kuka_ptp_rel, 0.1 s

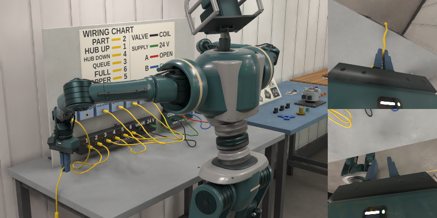R joints 94 75 -82 125 -70 108 -127, 299 -306 277, -26 0 -97, 1 -100 0, 28. L joints 94 64 -119 92 -89 64 -50, 450 396 81, 0 0 -100, 98 21 0, 4. Torso joints 493. Base. Camera -870 1281 723, 66 -71 -26, -73 -68 -1

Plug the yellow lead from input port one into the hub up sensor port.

L: PTP_REL {A1 1.93, A2 0.94, A3 0.86, A4 3.16, A5 -0.34, A6 2.47, A7 -1.36}
L: GRIP(0.3)
